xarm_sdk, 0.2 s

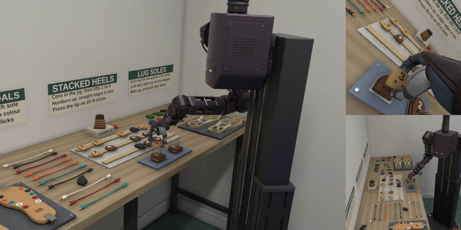R 254 -226 83, 0 0 -100, 73 -68 0, 46, tips 13 9 105, 21 68 105, 5 69 105, -9 36 47, -18 35 43. Base. Camera 363 1028 601, -12 -95 -30, -99 11 5
arm.set_servo_cartesian([254.1, -226.0, 83.0, -179.9, 0.1, 47.2])
arm.set_gripper_position(489)
arm.move_thumb(13.0, 9.4, 104.8)
arm.move_index(20.6, 68.1, 105.3)
arm.move_middle(5.2, 68.6, 105.4)
arm.move_ring(-8.9, 35.7, 46.8)
arm.move_little(-18.3, 35.3, 42.8)
base.move(0.0, 0.0, 0.0)

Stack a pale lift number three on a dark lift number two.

arm.set_servo_cartesian([253.3, -225.6, 80.9, -179.9, 0.1, 47.2])
arm.set_gripper_position(331)
arm.move_thumb(13.6, 21.4, 103.5)
arm.move_index(19.0, 61.9, 105.6)
arm.move_middle(5.2, 62.1, 104.3)
arm.move_ring(-9.1, 35.8, 46.5)
arm.move_little(-17.9, 35.3, 42.9)
base.move(0.0, 0.1, 0.0)
